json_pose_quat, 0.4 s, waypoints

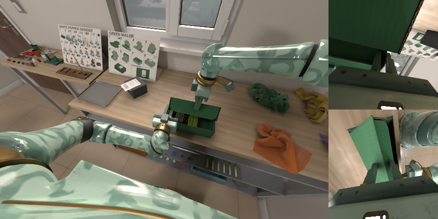R 495 -21 174, -3 2 -100, -100 0 3, 36. L 483 103 114, 100 2 -3, -2 100 -3, 13. Base. Head 17 52. Camera 122 22 564, 59 18 -78, 29 -96 0
{"right": {"position": [0.495, -0.021, 0.174], "rotation": [0.004, 0.708, -0.706, -0.016], "gripper": 0.036}, "left": {"position": [0.483, 0.103, 0.114], "rotation": [0.697, -0.020, 0.717, -0.004], "gripper": 0.013}, "base": [0.000, 0.000, 0.000], "head": [0.299, 0.899]}

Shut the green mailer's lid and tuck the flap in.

{"right": {"position": [0.493, -0.021, 0.168], "rotation": [-0.007, 0.706, -0.708, -0.008], "gripper": 0.034}, "left": {"position": [0.435, 0.115, 0.115], "rotation": [0.687, 0.009, 0.726, -0.026]}, "head": [0.296, 0.899]}
